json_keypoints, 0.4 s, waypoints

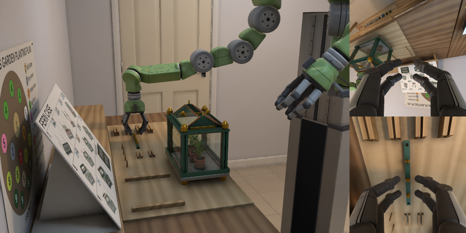R 605 -426 62, 0 0 -100, -96 28 0, 30, tips 18 -23 146, 18 23 146, -18 23 146, -18 -23 146. L 498 351 327, 50 -41 -77, 64 77 1, 24, tips 19 20 146, 18 -20 146, -18 -20 147, -18 20 146. Base. Camera 1164 967 550, -46 -84 -27, -88 48 -1
{"right": {"points": [604.6, -425.8, 181.9, 628.8, -432.6, 62.0, 581.2, -418.7, 61.8], "thumb": [18.3, -22.7, 146.1], "index": [18.4, 22.9, 146.5], "middle": [-18.4, 22.9, 146.4], "ring": [-18.4, -22.7, 146.4]}, "left": {"points": [438.1, 400.0, 419.1, 511.8, 367.8, 327.3, 483.8, 334.2, 327.1], "thumb": [18.7, 19.8, 146.4], "index": [18.4, -19.9, 146.1], "middle": [-18.4, -20.1, 146.8], "ring": [-18.4, 19.8, 146.5]}, "base": [0.0, 0.0, 0.000]}

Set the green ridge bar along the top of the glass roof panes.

{"right": {"points": [604.8, -426.6, 141.8, 628.5, -433.4, 21.8, 581.0, -419.5, 21.8], "index": [18.4, 23.0, 146.4], "middle": [-18.4, 23.0, 146.3], "ring": [-18.4, -22.8, 146.4]}, "left": {"points": [438.1, 400.1, 419.1, 512.1, 368.4, 327.3, 483.3, 333.8, 327.1], "thumb": [18.7, 19.4, 146.4], "index": [18.4, -19.9, 146.2], "middle": [-18.4, -20.2, 146.8], "ring": [-18.4, 19.3, 146.4]}, "base": [0.2, -0.1, 0.000]}
